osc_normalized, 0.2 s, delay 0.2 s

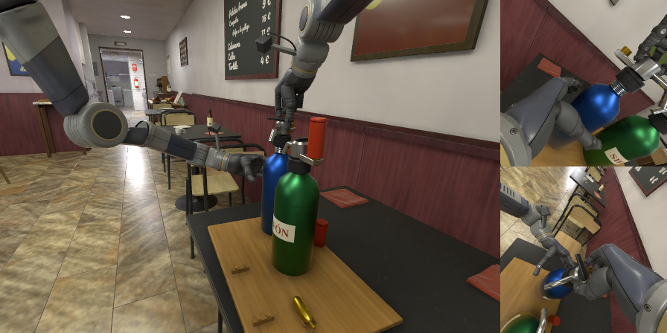R 562 -49 321, 2 1 -100, 59 81 2, 19, tips 16 23 124, 16 70 125, 7 45 63, -10 43 56, -22 42 51. L 560 -17 174, -18 -96 -21, -98 18 0, 96, tips 15 20 119, 21 -113 120, 4 -113 121, -13 -114 118, -28 -111 98. Base. Camera 33 -382 409, 73 61 -32, 65 -76 2

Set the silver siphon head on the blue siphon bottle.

[0.001, -0.005, -0.024, -0.001, 0.003, -0.028, 0.92, 0.000, 0.000, 0.000, 0.000, 0.000, 0.000, 0.000, 0.000, 0.000, 0.000, 0.000, 0.000, 0.000, 0.000, 0.000, 0.000, 0.000, 0.000, 0.000, 0.000, 0.000, -1.00, 0.000, 0.000, 0.000, 0.000, 0.000, 0.000, 0.000, 0.000, 0.000, 0.000, 0.000, 0.000, 0.000, 0.000, 0.000, 0.000, 0.000, 0.000]
